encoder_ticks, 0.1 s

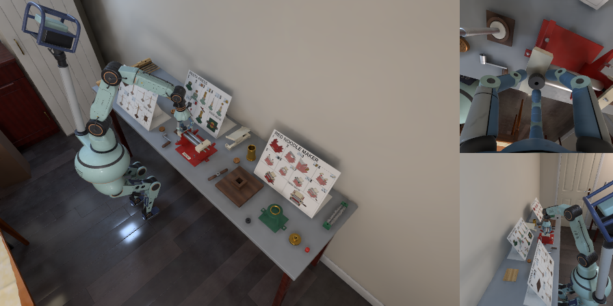R joints 47 16 93 8 64 50, 331 -351 149, 0 0 -100, -17 -98 0, 37, tips 0 -26 147, 23 13 146, -23 13 146. Torso joints 196. Base. Camera -338 -1483 1396, 44 48 -76, 72 -69 -2
2584,2228,3107,2142,2780,2614,37,0,-26,147,23,13,146,-23,13,146,196,0,0,2048

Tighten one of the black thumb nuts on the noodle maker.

2584,2227,3108,2141,2778,2308,37,0,-27,147,23,13,147,-23,13,146,196,0,0,2048
